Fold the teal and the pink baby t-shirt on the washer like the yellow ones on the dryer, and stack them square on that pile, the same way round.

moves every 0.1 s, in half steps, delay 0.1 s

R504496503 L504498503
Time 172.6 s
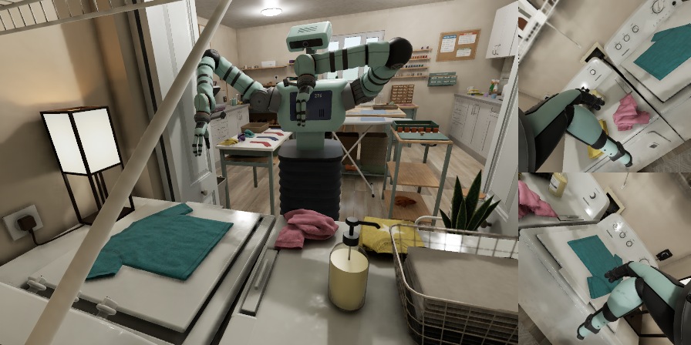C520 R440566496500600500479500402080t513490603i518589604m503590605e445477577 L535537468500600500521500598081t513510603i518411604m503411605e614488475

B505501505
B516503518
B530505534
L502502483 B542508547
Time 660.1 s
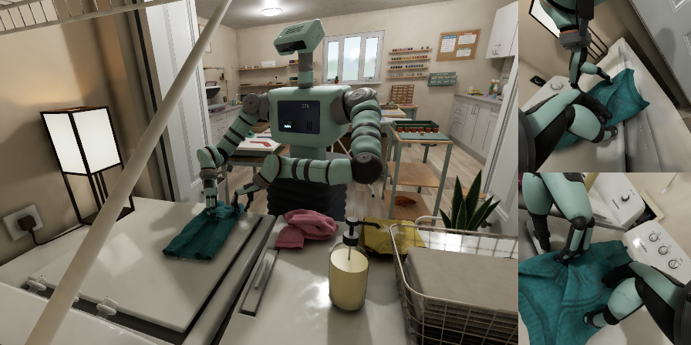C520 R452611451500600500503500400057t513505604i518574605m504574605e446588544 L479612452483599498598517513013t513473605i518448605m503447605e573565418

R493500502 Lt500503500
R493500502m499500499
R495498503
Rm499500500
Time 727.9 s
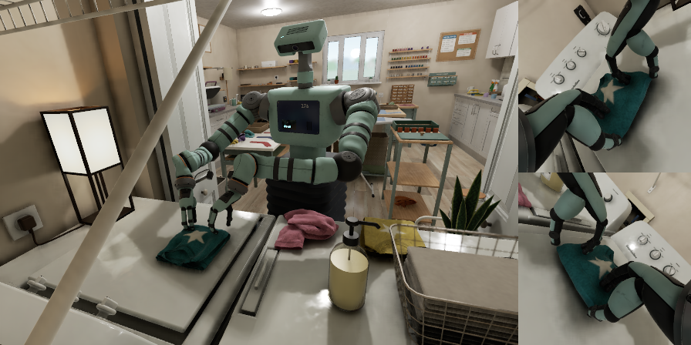C520 R441607422507600494503493400038t512514605i518565605m503564605e441574520 L466605413490600499567507574041t512487605i519434606m503434606e561565423

R504488512494500502500 L508492511494500502500t501499500
R505486514494500502500 L509492513494498502500
R505486514494500502500 L510492515494500502500
R504486512494500502500 L510492515494500502500
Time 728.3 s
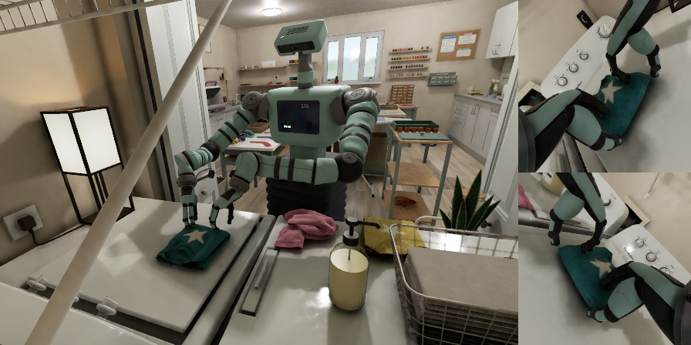C520 R442605424506599489503489401040t512513605i518565605m503566605e440576524 L467604415489599495567511574040t512487604i518435605m503434606e562566423

R504486509 L508492511
R505488507498500501500 L506492508498500501500
hold
hold
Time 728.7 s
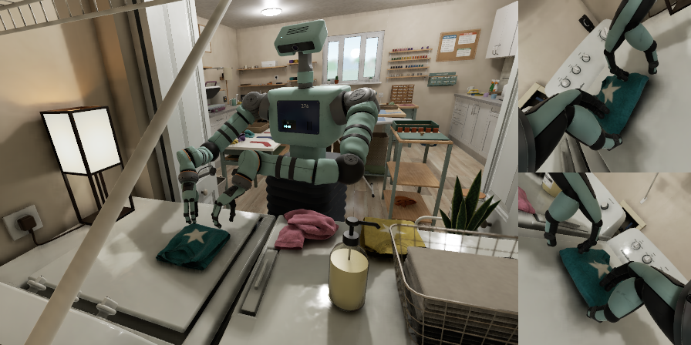C520 R442603426505599486503486401040t512513605i518565605m503566605e439576527 L468603418488599492567514573040t512487604i518435605m503434606e563567423

R500502500 L501502502
R501506502 L501506502
R503510501 L501510502
R504512499 L502514499
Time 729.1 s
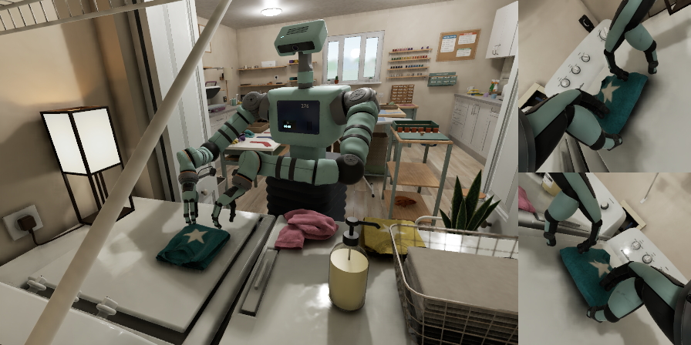C520 R442604426505599486503486401040t512513605i518565605m503566605e440577527 L468604418488599492567514573040t512487604i518435605m503434606e563567423

R503514501 L502514499
R503516501 L501514502
R504514499 L501514502
R503512501 L500514500497500499500
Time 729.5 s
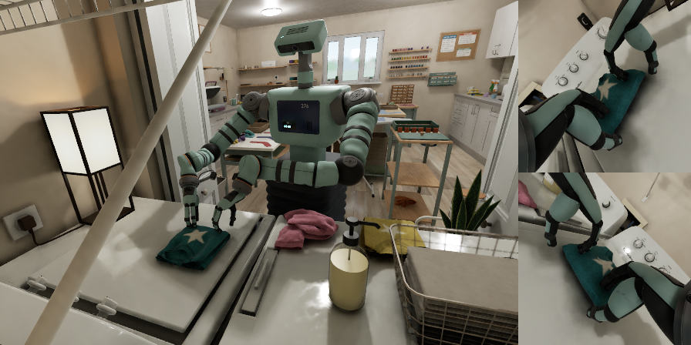C520 R442608426505599486503486401040t512513605i518565605m503566605e441578527 L468607417488599492567514573040t512487604i518435605m503434606e563569424

R503510501 L500512500e496496501
R503508500 L501508502500500500500
hold
hold
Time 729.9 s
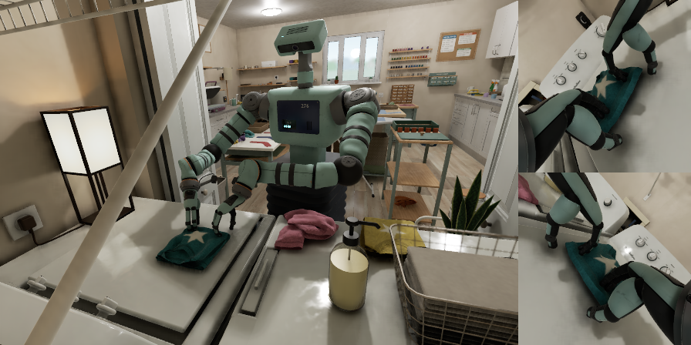C520 R442610425505599486503486401040t512513605i518565605m503566605e442579527 L467611417488599491567515573040t512487604i518435605m503434606e562569424

hold
R503498501 L503498501m500501500
R503500501 L502502499
R503500501m500500501 L500504500
R503500501 L501504502m500500499
